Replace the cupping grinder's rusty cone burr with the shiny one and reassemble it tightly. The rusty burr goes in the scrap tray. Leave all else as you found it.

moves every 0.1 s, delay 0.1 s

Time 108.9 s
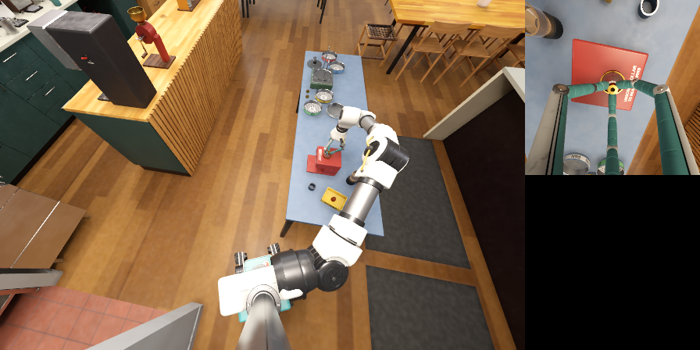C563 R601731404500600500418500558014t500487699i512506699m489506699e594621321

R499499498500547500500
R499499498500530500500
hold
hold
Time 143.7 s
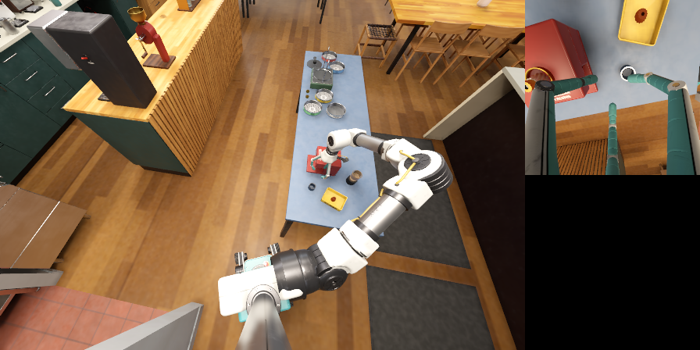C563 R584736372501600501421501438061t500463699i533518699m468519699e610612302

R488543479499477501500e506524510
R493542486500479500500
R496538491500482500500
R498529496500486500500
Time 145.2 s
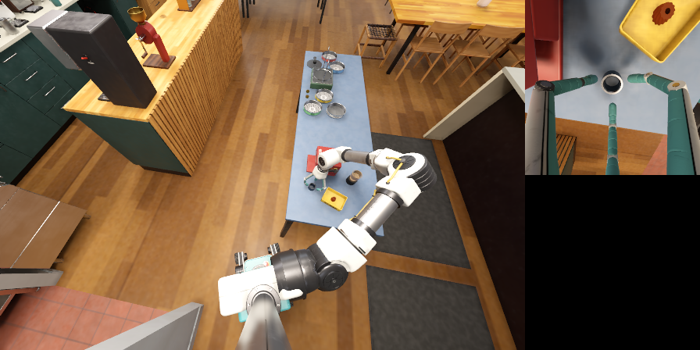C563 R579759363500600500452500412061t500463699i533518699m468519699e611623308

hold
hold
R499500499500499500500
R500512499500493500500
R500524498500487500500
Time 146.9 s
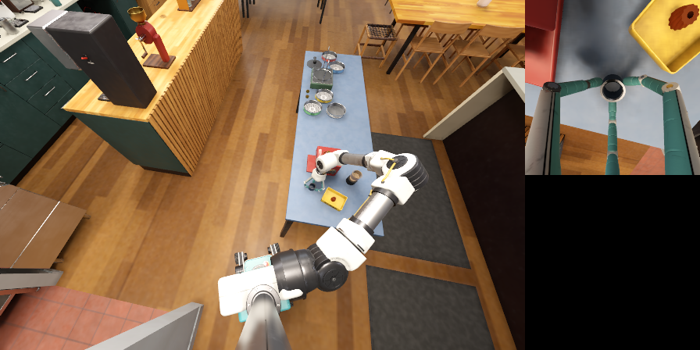C563 R579767363500600500464500407042t500473699i524514699m476514699e611628311

R499492499500498500500t500513496i484491495m517490494
R499480499500494500500
R499464499500488500500i484491495
R500448500500482500500
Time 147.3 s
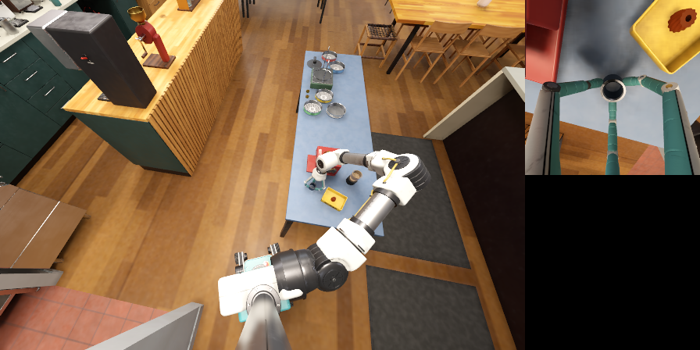C563 R579764363500600500467500406039t500475698i523513699m478513699e611627310

R502439504500478500500i484492495
R505437509500476500500
R509442516500475500500
R513448524500475500500
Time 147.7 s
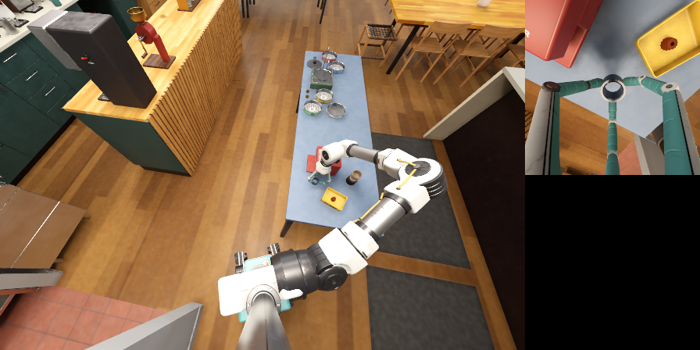C563 R580745365500600501491501400039t500475698i523513699m478513699e615621302

R518454533499475500500
R521460541499475499500
R525464548500475499500
R527468552500475500500
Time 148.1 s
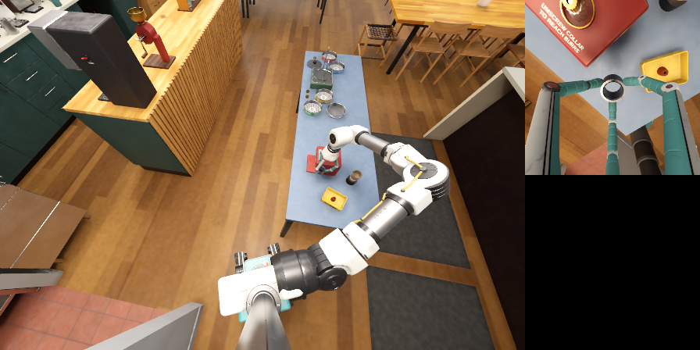C563 R586731377500600500519500402039t500475698i523513699m478513699e616620300

R529469554501475500500
R529470555501475500500
R526475550501476500500
R520484540501478499500
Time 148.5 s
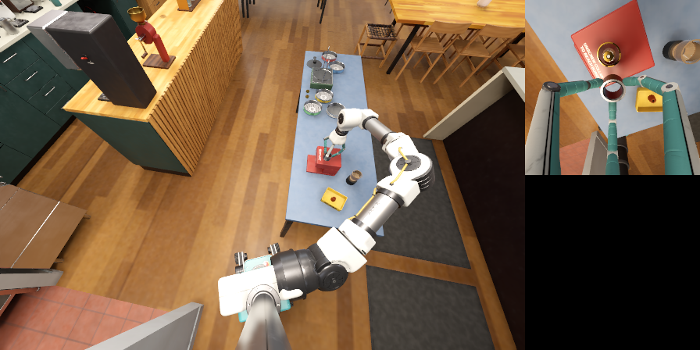C563 R596721395500600500546500411039t500475698i523513699m478513699e611622308

R514495527501482499500
R508504514501486499500
R503507505
R500505500501496500500
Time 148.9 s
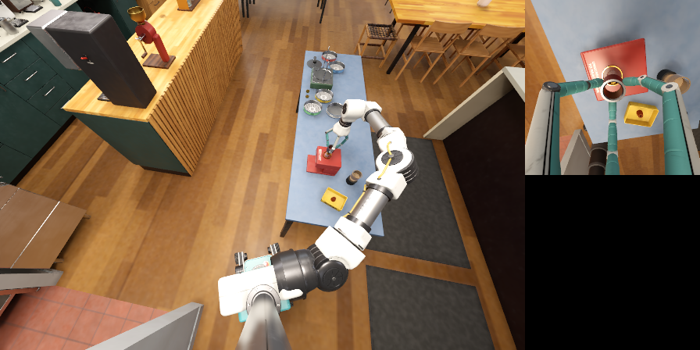C563 R601720404500600500563500422039t500475698i523513699m478513699e605626315

Rt500510498i483492495m516491495
hold
hold
R498503498
R498509498
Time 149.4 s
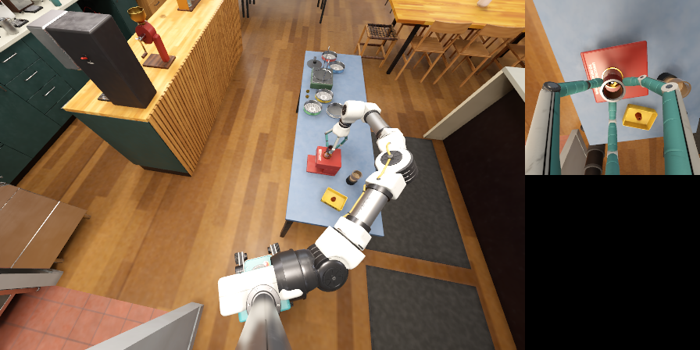C563 R601722404500600501564501423039t500475698i523513699m477513699e605627315

R498518498
R499522499
R499520498
R499514498
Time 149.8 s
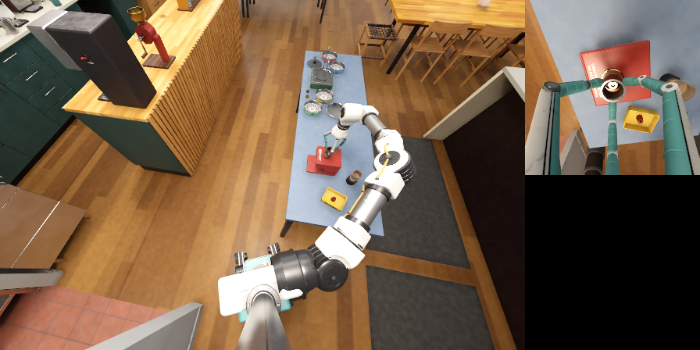C563 R601727404500600500564500423039t500475698i523513699m477513699e605629316

R499506498
hold
hold
hold
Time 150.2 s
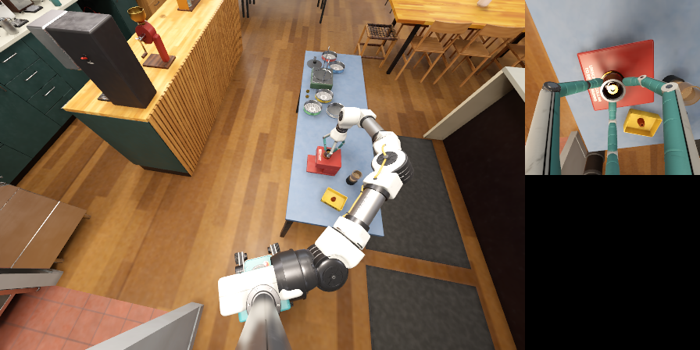C563 R601731404500600501564500423039t500475698i523513699m477513699e605631317

hold
R498499498m517492495
R498501498
R498503498
R499504498
R499505498
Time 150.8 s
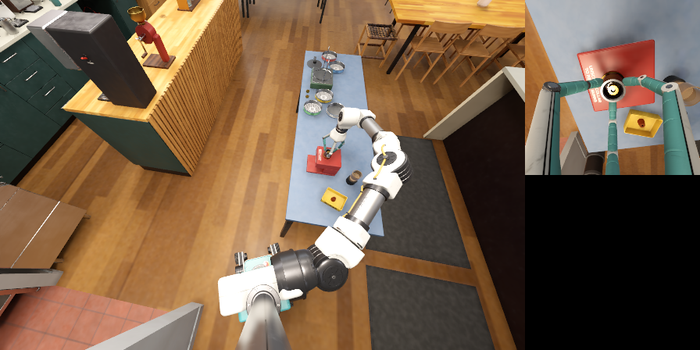C563 R601732404500600501564501423039t500475698i523513699m478513699e605631317

R499505498
R499505498
R499505498
R499504498
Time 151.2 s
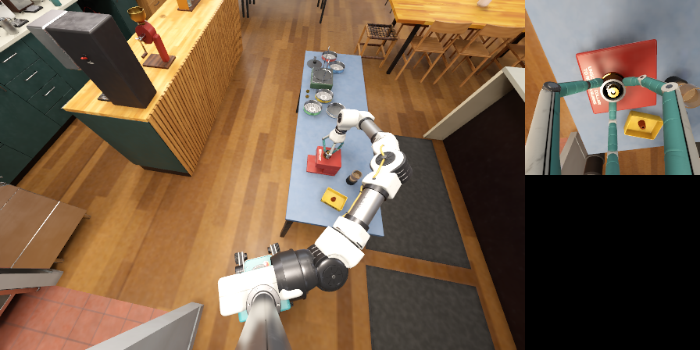C563 R601734404500600501564501423039t500475698i523513699m478513699e605632317

hold
R499497498
hold
hold
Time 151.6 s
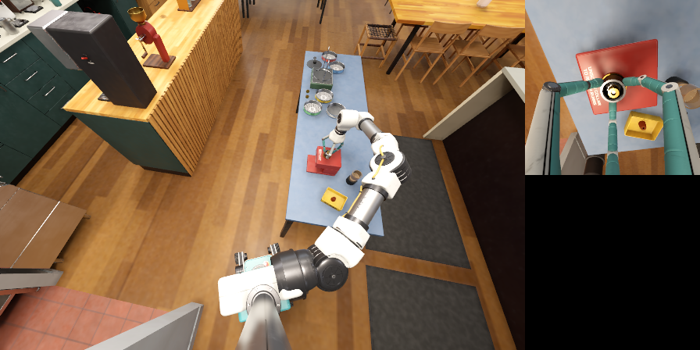C563 R601735405500600501564501423039t500475698i523513699m478513699e605633318

R499498498
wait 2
R500499498500499500500t500505499i491496498m509496498
Rt500499500i500500501m500500501
Ri501500500m499500500
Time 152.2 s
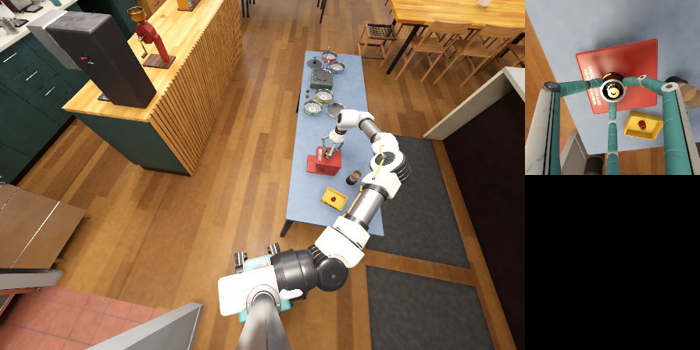C563 R601734404500600501564501423039t500475698i523513699m478514699e605632318

R499497498500498500500t500499500i501501500m499501500
R499492498500496500500t500498500i501501499m499501499
R499483498500492500500t500497500i502502500m498501500
R500468498500486500500t500491500i507504500m493504500
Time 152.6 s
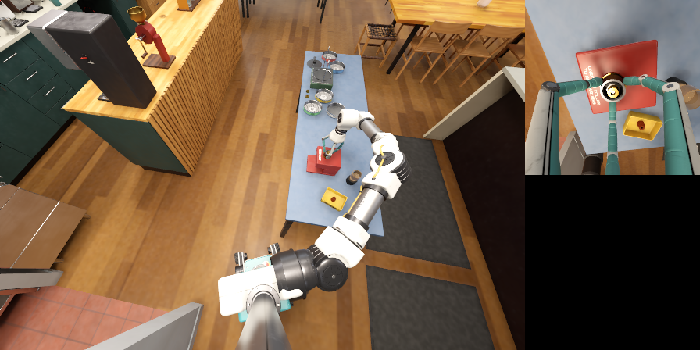C563 R601734404500600500566500425043t500473699i525514699m476515699e605632318

R501455496500481500500t500486501i512507501m488507501
R506452494500477500500t500485500i513507500m487507500
R511457489500476500500t500490500
R519470485500475500500t500496500i504502500
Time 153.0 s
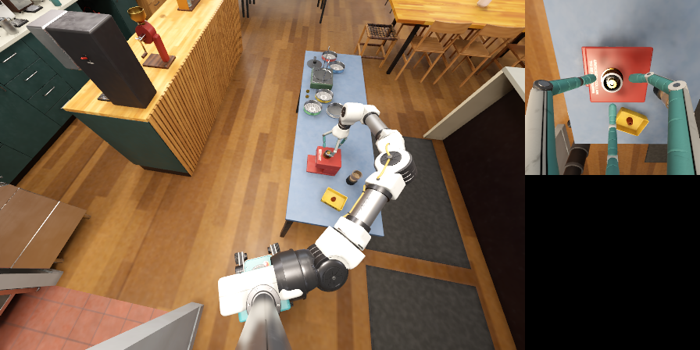C563 R602722404500600501579501438071t500458699i536521699m464521700e606628315

R526483480499476500500
R533498475499476499500
R539511471499476499500
R544521468500475500500
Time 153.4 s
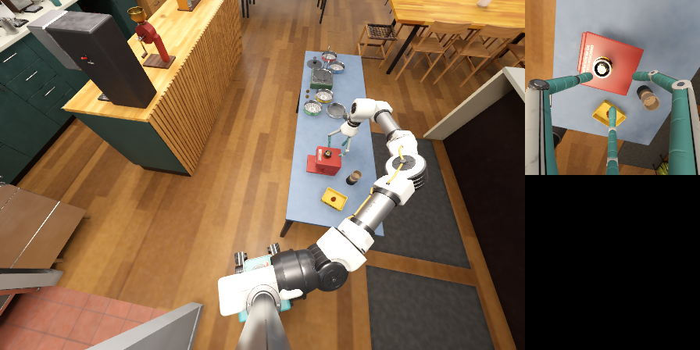C563 R609715399500600500593500462079t500454699i540523699m460523699e611626309

R547527466500475500500
R548530465500476500500
R549530465500476500500
R549531464500476500500
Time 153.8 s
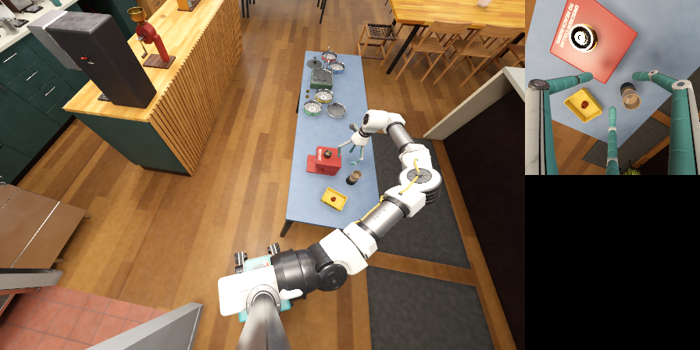C563 R624724389500600500599500490079t500454699i540523699m460523699e621631300

R547530466500476500500
R540530470500478500500
R530528477500480499500
R517523485500485499500
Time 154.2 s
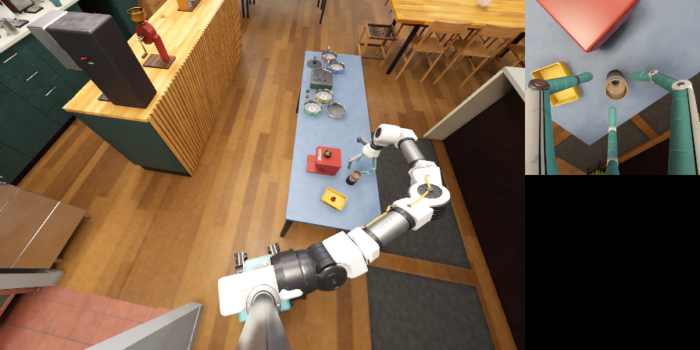C563 R640734378499600500599500517079t500454699i540523699m460523699e629640291

R508518491500489499500
R502510495
R499504497500497500500
hold
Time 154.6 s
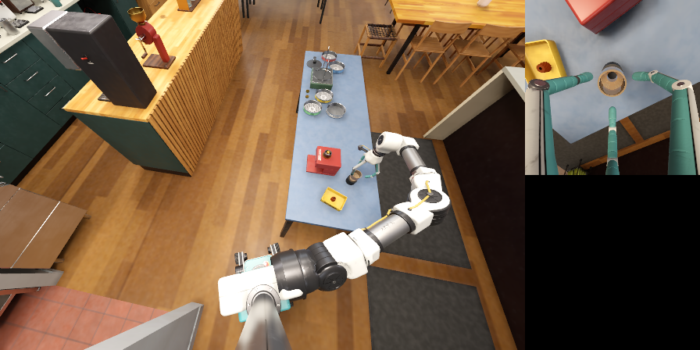C563 R645742375500600500595500531079t500454699i540523699m460523699e630643289

hold
hold
R499506497500499500500
R499514497500498500500
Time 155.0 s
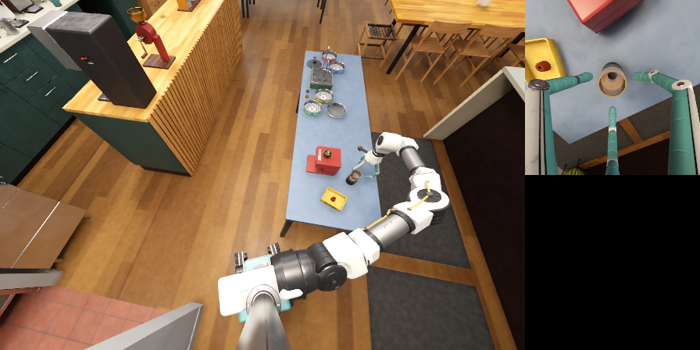C563 R645742375500600500595500532079t500454699i540523699m460523699e630643289

R499526497500497500500
R498533498500495500500
R498538498500495500500
R499539498500494500500e490510519
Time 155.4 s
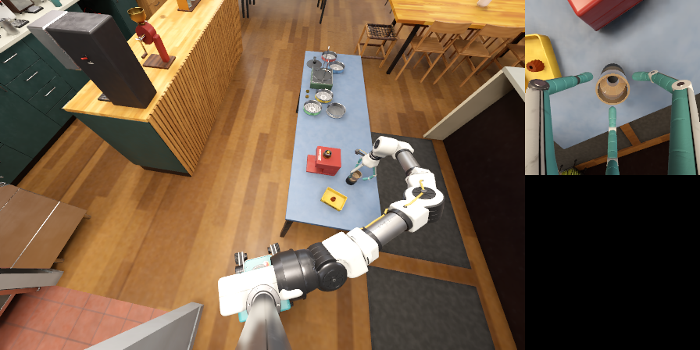C563 R645751375500600500593500536079t500454699i540523699m460523699e629645291

R499537497500495500500e489508519
R499532497501495500500e490507518
R499524498e491506515
R499516498501497500500
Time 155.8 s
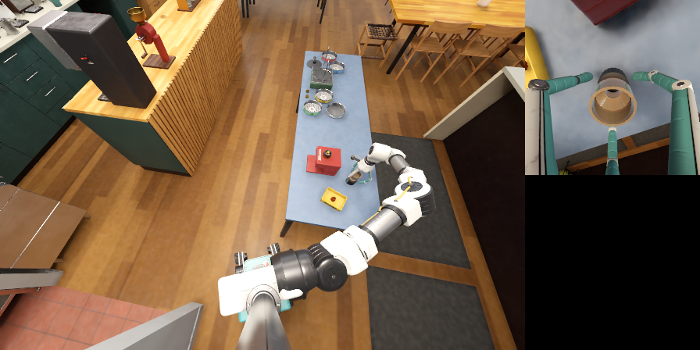C563 R645764375500600500591500541079t500454699i540523699m460523699e626647296

R499508498
hold
hold
hold
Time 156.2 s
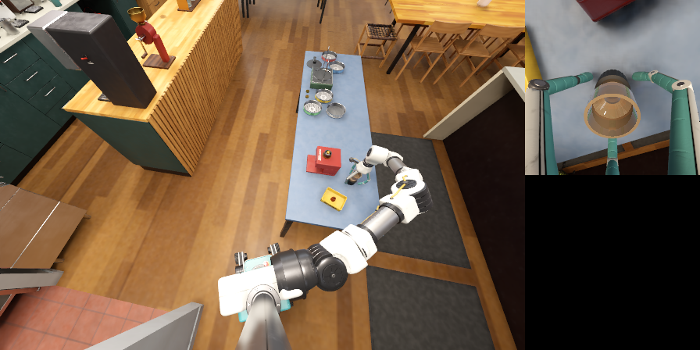C563 R645767375500600500590500543079t500454699i540523699m460523699e625648299

hold
hold
hold
R498497497
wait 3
Rt500503500i498499500m502499500
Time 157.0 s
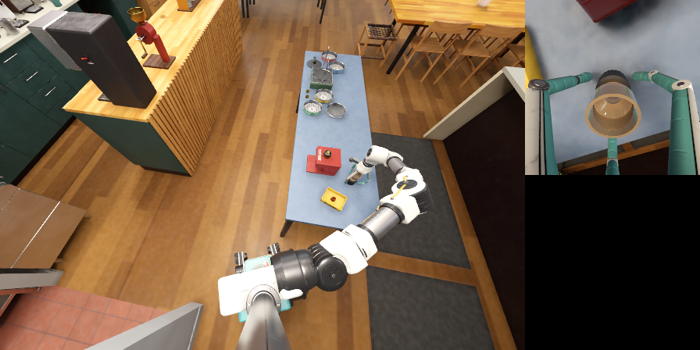C563 R645767375500600500590500543079t500454699i540523699m460523699e625648299

Rt500508500i493496500m507496500
Rt500512500i490494500m510494500
Rt500511500i490494500m510494500
Rt500504499i494497499m506497499
Rt500513497i483490496m517490496
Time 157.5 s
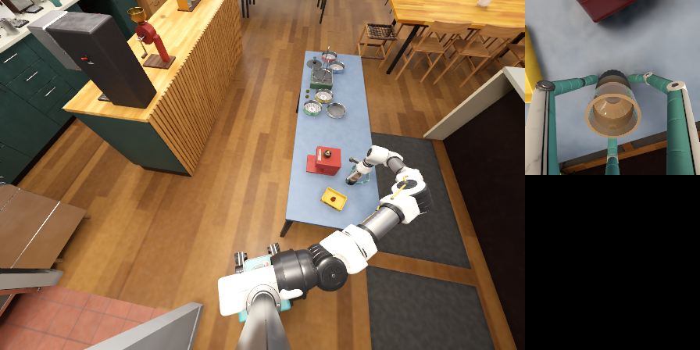C563 R645767375500600500590500543058t500466699i531518699m470518699e625648299

Rt500524493i469482490m530483490
Rt500530491i463478486m537479486
R498495498m535479486
R498486498500498500500t500527493m534479487
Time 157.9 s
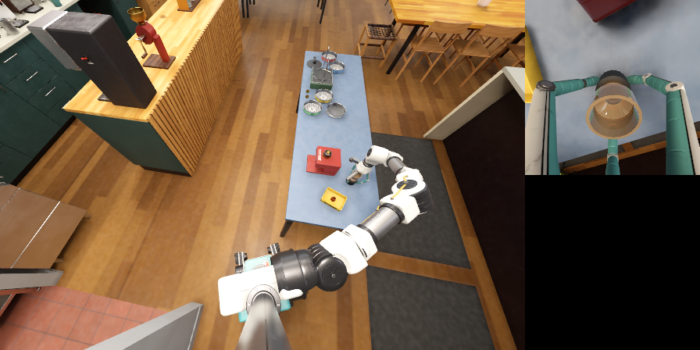C563 R645767375500600500590500543053t500468698i529518699m472517699e625648299

R498472498500496500500t500526493i465478487
R498455498500493500500t500525493i466479487m533479487
R498442498500490500500
R494437500500489500500
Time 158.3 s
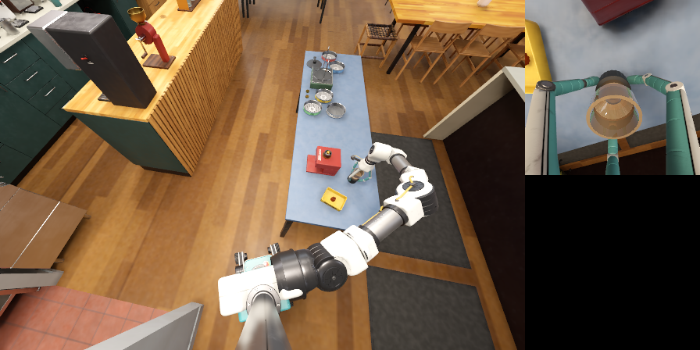C563 R644758375500600500588500547053t500468698i529518699m472517699e626645296

R490438504500488499500
R483444508499488499500
R476449513499488499500
R468456518499488500500
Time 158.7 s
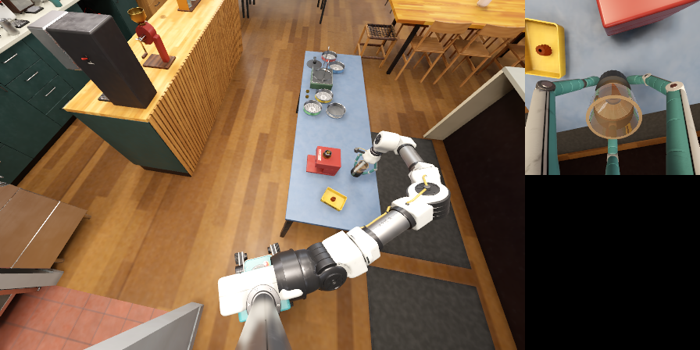C563 R641739377500600500581500559053t500468698i529518699m472517699e627638292

R461462523500488500500
R455469527500488500500
R450474531500488500500t500526493i466478487
R446477533500488500500
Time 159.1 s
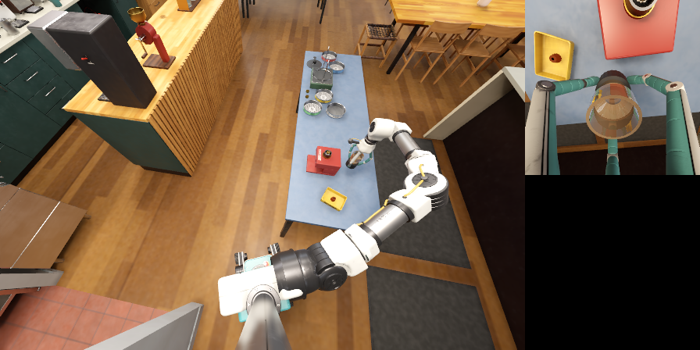C563 R629728385501600500572499569053t500468698i529518699m472517699e622630297

R445478534500488501500
R444478534500488501500
R447480533500488501500
R454487528501489500500
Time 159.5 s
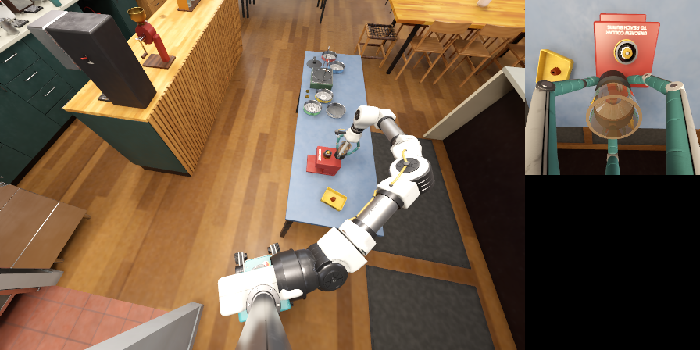C563 R612721396500600500562500579053t500468698i529517699m472517699e612626307

R465495521501490500500
R479504512501492500500
R490508504
R496508500
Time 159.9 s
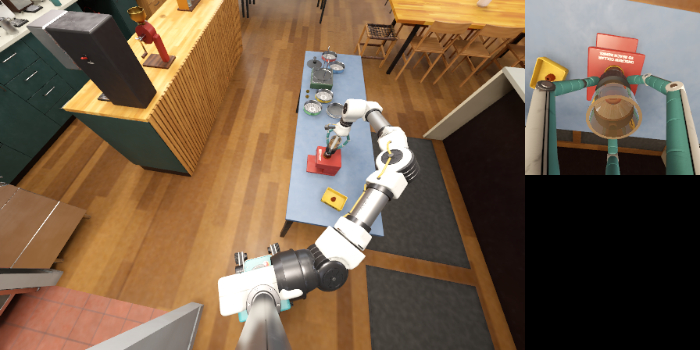C563 R601720404500600500553500585053t500468698i529517699m472517699e605625315

hold
R499500498500499500500
hold
hold
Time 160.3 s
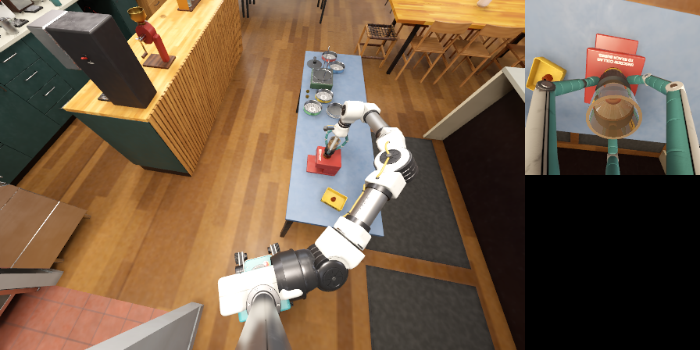C563 R601722404500600500552500586053t500468698i529517699m472517699e604626316

hold
R500503498500498500500
R500509498500496500500
R500517498500493500500
R500522498500491500500
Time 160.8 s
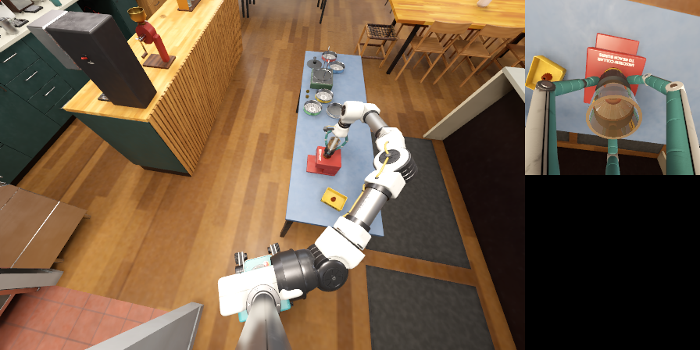C563 R601723404500600500550500587053t500468698i529517699m472517699e604627316

R500520498501492500500
R500514498501494500500t500525494i467477487
R499507498
R498501498500498500500
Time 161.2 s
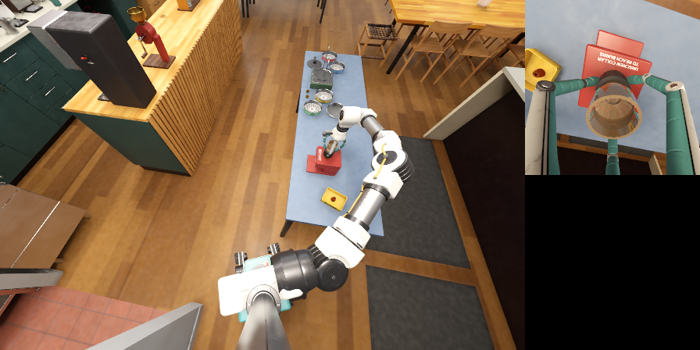C563 R601730404500600500542500591053t500468698i529517699m472517699e604630317

R498499498
Rt500526493i466479487m531479488
hold
hold
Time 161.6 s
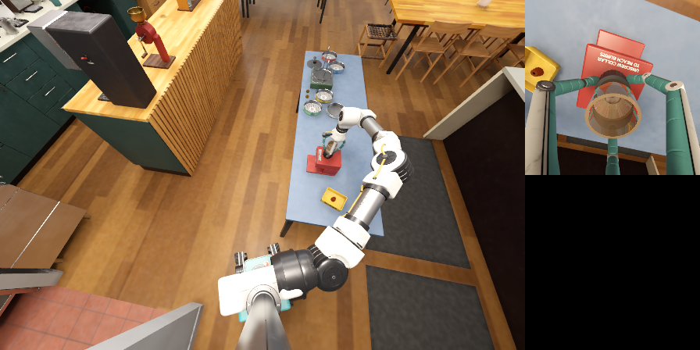C563 R601731404500600500540500592053t500467698i530516699m472517698e604630317

hold
hold
R499499498t500527493i466478487m533479488
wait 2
R499499498
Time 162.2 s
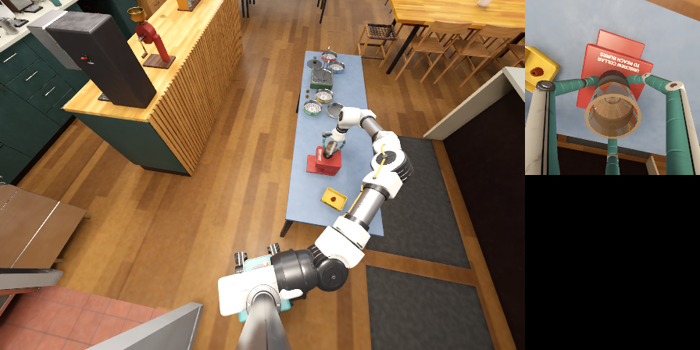C563 R601731404500600500540500592053t500467698i530516699m472516699e604631317

R499501498
R499503498t500526493m532479488
R499504499
R499504499
R499504498
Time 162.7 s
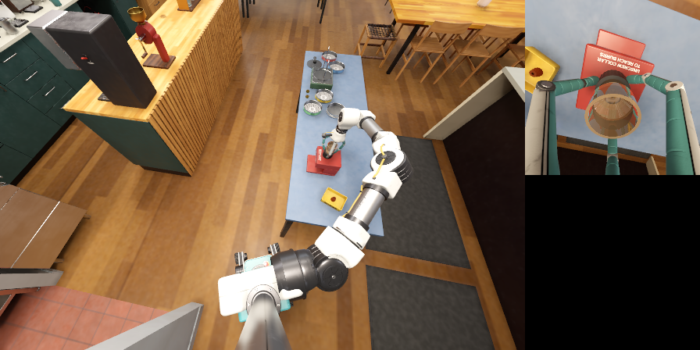C563 R601733404500600500540500592053t500468698i530517699m472516698e604631317

R499503497
R499498498
Rm532478487
hold
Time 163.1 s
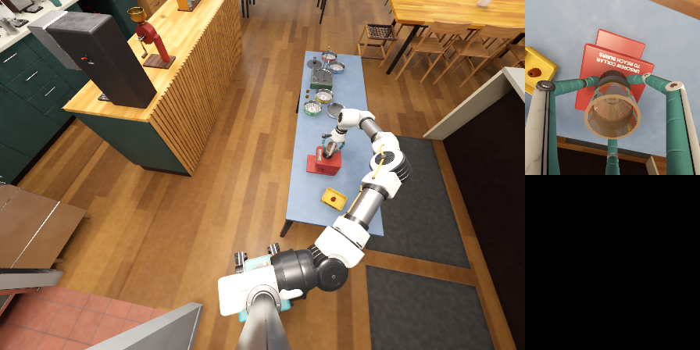C563 R601733404500600500540500592053t500467698i529517699m472516698e604632318

hold
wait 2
R499498497500508500500
R499498497500519500500
R499498497500538500500
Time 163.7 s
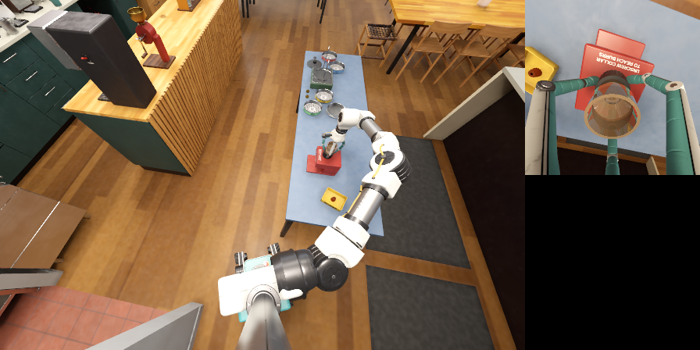C563 R601733404500600500541500591053t500467698i529516699m472516698e604632318

R499498497500554499500
R498499497500566499500
R498499497500570499500
R498499497500572499500
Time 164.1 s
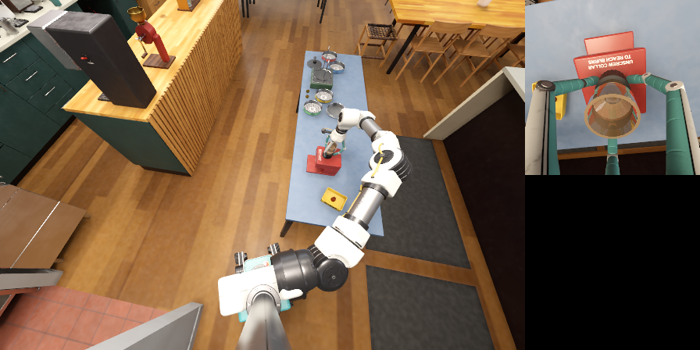C563 R601733404500600500581500559053t500467698i530516699m472516698e603630318

R498499497500572500500t500527493i465478486m532477487
R498499498501572500500
R499499498501572499500
R499499498500572499500
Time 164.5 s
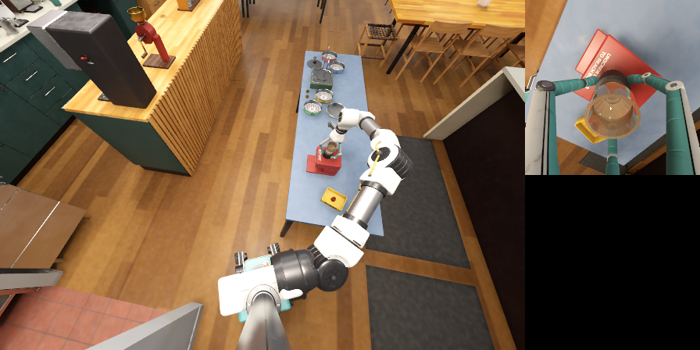C563 R601733404500600500598500482053t500467698i530516699m472516698e600627319

R499499498500573499500
R499499498500573500500
R499499498500572500500
R499499498500572500500
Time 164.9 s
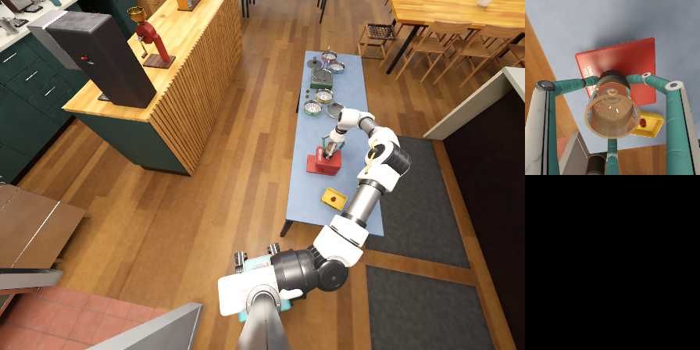C563 R601733404500600500554500416053t500467698i530516699m472516698e597624320

R499499498500572499500e491500506
R499499498500572499500
R499499498500572499500e498506504
R499499498500572500500
